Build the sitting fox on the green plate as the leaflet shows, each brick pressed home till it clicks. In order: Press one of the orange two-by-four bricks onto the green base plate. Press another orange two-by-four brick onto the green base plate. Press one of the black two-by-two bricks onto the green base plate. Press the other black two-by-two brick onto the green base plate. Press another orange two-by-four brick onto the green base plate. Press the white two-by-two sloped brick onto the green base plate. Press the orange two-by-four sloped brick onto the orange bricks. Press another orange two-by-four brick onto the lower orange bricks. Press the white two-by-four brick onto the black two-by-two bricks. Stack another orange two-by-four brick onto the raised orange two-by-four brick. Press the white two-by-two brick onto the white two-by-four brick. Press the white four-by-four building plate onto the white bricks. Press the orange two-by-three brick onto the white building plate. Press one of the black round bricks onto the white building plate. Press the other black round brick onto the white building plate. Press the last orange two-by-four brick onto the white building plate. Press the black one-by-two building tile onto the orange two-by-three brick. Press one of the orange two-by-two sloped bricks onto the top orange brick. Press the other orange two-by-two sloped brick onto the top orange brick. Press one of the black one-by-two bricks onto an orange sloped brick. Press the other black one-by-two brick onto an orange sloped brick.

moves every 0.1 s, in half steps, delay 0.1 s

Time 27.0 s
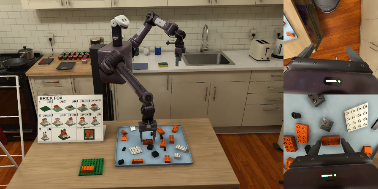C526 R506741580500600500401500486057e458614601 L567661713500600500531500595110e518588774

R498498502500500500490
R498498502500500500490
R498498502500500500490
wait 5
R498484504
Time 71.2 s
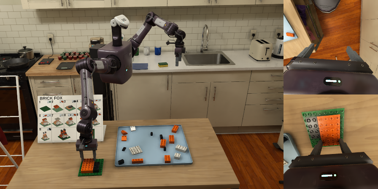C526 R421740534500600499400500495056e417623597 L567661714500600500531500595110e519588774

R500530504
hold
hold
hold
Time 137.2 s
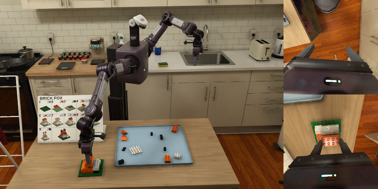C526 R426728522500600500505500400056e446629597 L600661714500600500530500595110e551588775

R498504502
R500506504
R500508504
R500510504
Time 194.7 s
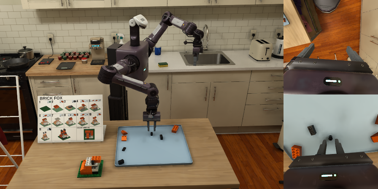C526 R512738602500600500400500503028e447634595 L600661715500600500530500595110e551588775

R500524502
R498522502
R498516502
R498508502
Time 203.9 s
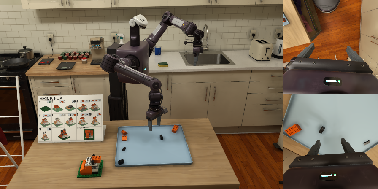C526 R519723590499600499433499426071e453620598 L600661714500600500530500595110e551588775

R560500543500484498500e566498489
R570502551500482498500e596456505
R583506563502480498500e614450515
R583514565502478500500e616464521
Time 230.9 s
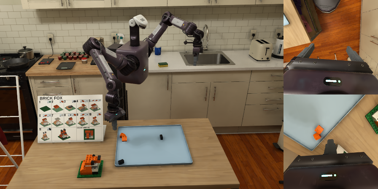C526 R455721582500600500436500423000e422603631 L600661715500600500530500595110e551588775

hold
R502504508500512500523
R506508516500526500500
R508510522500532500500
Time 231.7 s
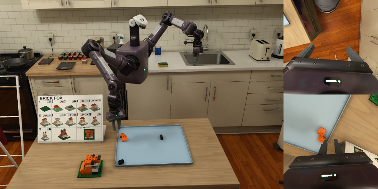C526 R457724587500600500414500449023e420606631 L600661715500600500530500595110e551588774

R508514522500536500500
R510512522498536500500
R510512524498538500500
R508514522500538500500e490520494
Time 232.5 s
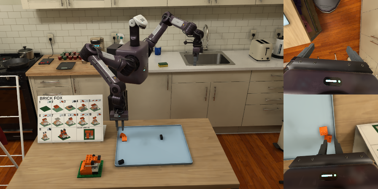C526 R462731596500600500400500504023e417612630 L600661714500600500530500595110e551588774

R506518516500534500500
R502520510500522500500
R500520506
R498512502
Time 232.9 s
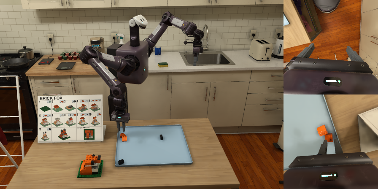C526 R463736598500600500403499524023e417615626 L600661714500600500530500595110e551588774

hold
hold
hold
hold
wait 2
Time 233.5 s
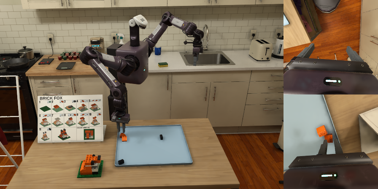C526 R463737598500600500403500524023e417615626 L600661714500600500530500595110e551588774

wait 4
R500508500500502498500
R500516500
R498518500
R498514500
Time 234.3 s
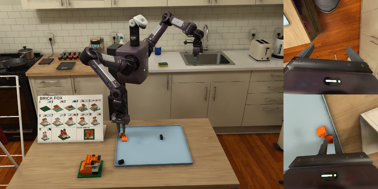C526 R463739598500600500403500525023e417616624 L600661714500600500530500595110e551588774

R498508502
hold
hold
R500498502498502500477
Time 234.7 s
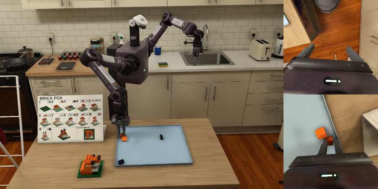C526 R463741598500600500403500525023e418617623 L600661714500600500530500595110e551588774

hold
R498498502500500500500
hold
hold
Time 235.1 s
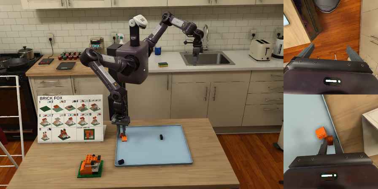C526 R463741598500600500403500525021e418617624 L600661714500600500530500595110e551588774

hold
hold
hold
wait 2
R500486502e494500506
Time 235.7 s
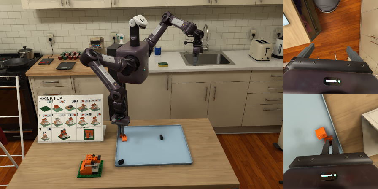C526 R463741598500600500403500525008e418617624 L600661714500600500530500595110e551588774

R500470502500498500500e492494516
R496450500500490500500e492480528
R492436492500482500500e494472534
R486440474500472500500
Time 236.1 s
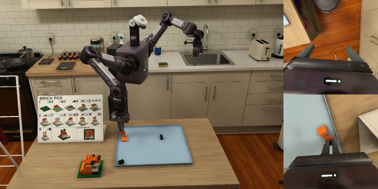C526 R463733597500600500402500520008e416615628 L600661714500600500530500595110e551588774

R480454458500464500500
R473468444500462500500
R471478438500462500500
R471482438500462500500
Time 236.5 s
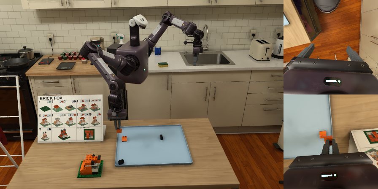C526 R457723585500600500400500490008e418608631 L600661714500600500530500595110e551588774

R471482438500462500500
R471482438498462500500
R471484438498462500500
R469484438498462500500e520500474
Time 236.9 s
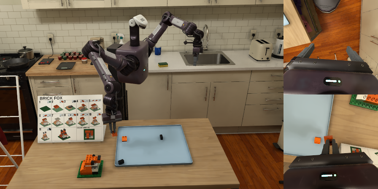C526 R452720573500600500406500466008e422607628 L600661714500600500530500595110e551588774

R469482438498462500500e522502472
R469484438500462500500e528500470
R469484438500462500500e532502468
R471482438498462500500
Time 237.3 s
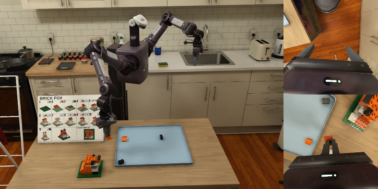C526 R445717556500600500422500437008e428606620 L600661714500600500530500595110e551588775

R471482440498462500500
R471482438500462500500
R469482438500462500500
R469484438498462500500
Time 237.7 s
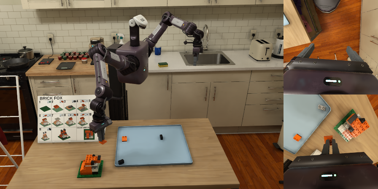C526 R439713542500600501444501417008e436608613 L600661715500600500530500595110e551588775

R469484438498462500500
R471484438500462500500
R471484438500462500500
R471488438498462500500
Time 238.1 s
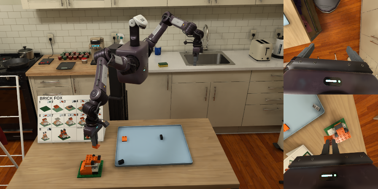C526 R433710530500600501466501406008e443611607 L600661714500600500530500595110e551588775

R469494438498462500500
R471506442498464500500
R476518452498466500500
R484524472498476500500
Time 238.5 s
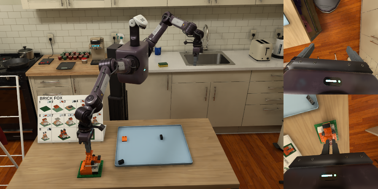C526 R427711516500600500494500400008e449623598 L600661714500600500530500595110e551588775

R492524492498488500500
R498518502498494500500
R500514504
hold
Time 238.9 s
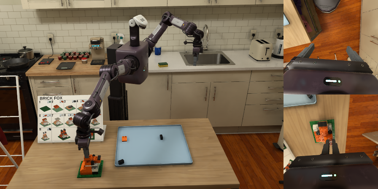C526 R426717514500600500504500400008e450631595 L600661715500600500530500595110e551588775

hold
hold
hold
R498498504
hold
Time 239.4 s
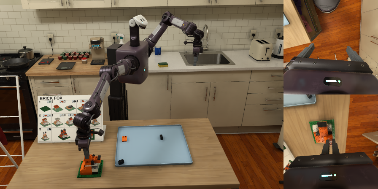C526 R426717513500600500504500400008e450632595 L600661714500600500530500595110e551588775

hold
hold
hold
hold
hold
hold
R498498506
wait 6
R500498504500502500500
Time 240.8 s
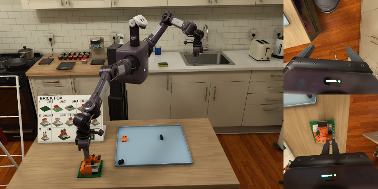C526 R426717514500600500504500400008e450632595 L600661714500600500530500595110e551588775

R500500504
R500504506500502500500
R500506504
R498506504
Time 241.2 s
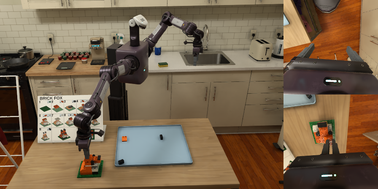C526 R426718514500600500502500400008e450632595 L600661714500600500530500595110e551588775

R498506504
R498508504
R498512504
R498516504
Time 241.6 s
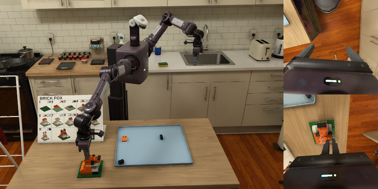C526 R426719514500600500502500400008e450633595 L600661715500600500530500595110e551588775

R498520504
R500522504
R500520506
hold
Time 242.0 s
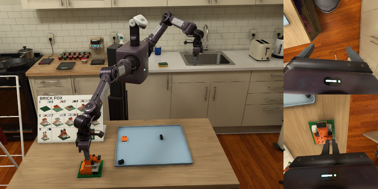C526 R426720514500600499502499400008e450634594 L600661715500600500530500595110e551588774

hold
R500508504
R500498506502500500521
R500496506 L498498502
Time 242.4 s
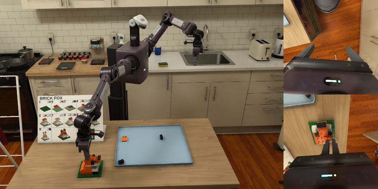C526 R426720514500600500502500400008e450634594 L600661714500600500530500595110e551588774

hold
hold
hold
R498496504
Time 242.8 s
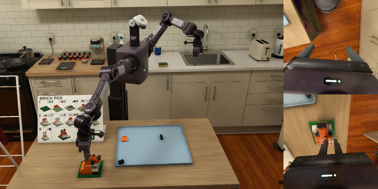C526 R426719514500600500502500400029e450633595 L600661715500600500530500595110e551588775

hold
R496502504
R496506506
R498506506
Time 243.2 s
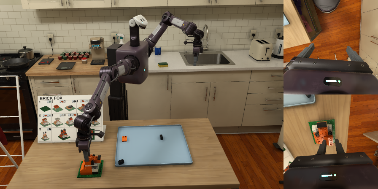C526 R426720514500600500502500400029e450633595 L600661714500600500530500595110e551588775

R500506506
R500508504
R498508504
R498510504
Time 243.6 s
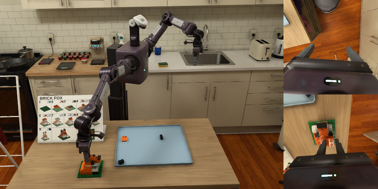C526 R426721514500600500502500400029e450634595 L600661715500600500530500595110e551588775

R498512504
R498512502
hold
hold
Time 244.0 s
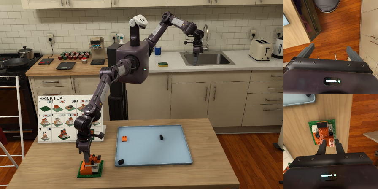C526 R426722514500600500502500400030e450635594 L600661715500600500530500595110e551588775

hold
R498500502
R500488502
R500474502
R500464506498502500515
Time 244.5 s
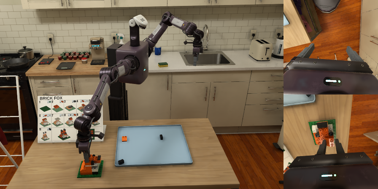C526 R426721514500600500502500400029e450633595 L600661714500600500530500595110e551588775

R506456520500514500500
R514454534500526500500
R526470550500532500500
R535492566500536500500e472444534
